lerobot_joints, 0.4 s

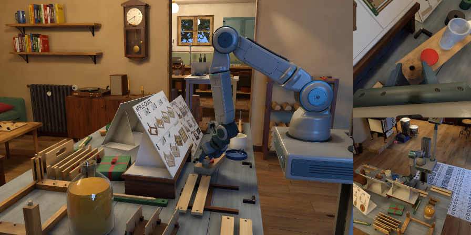R joints -3 53 -1 136 44 -47 11, 473 -98 69, 42 -49 -76, -76 -66 0, 43. Torso joints 603. Camera 344 1156 563, 20 -95 -23, -98 -21 0
{"j1.pos": -3.0, "j2.pos": 52.9, "j3.pos": -0.9, "j4.pos": 136.1, "j5.pos": 43.6, "j6.pos": -46.5, "j7.pos": 10.8, "grip.pos": 39, "t1.pos": 602.7}

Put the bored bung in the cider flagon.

{"j1.pos": -3.3, "j2.pos": 49.2, "j3.pos": -0.8, "j4.pos": 138.1, "j5.pos": 44.5, "j6.pos": -45.7, "j7.pos": 9.2, "grip.pos": 30, "t1.pos": 603.1}
